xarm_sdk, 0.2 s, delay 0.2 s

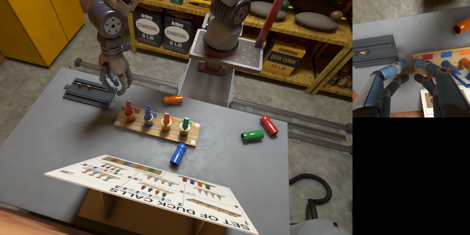R 753 -319 976, 11 0 -99, 10 99 1, 14, tips 18 -15 146, 18 15 147, -18 14 146, -18 -13 146. Camera 1188 -26 1583, -52 -8 -85, -26 96 6
arm.set_servo_cartesian([752.5, -319.0, 975.7, 179.3, 6.5, 174.0])
arm.set_gripper_position(92)
arm.move_thumb(18.4, -15.1, 146.2)
arm.move_index(18.4, 14.6, 146.6)
arm.move_middle(-18.4, 13.7, 146.3)
arm.move_ring(-18.4, -13.4, 146.3)

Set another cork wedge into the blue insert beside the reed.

arm.set_servo_cartesian([742.3, -428.6, 937.1, 180.2, 4.1, 170.9])
arm.set_gripper_position(129)
arm.move_thumb(18.4, -17.8, 146.2)
arm.move_index(18.4, 17.3, 146.6)
arm.move_middle(-18.4, 17.1, 146.4)
arm.move_ring(-18.4, -17.0, 146.4)
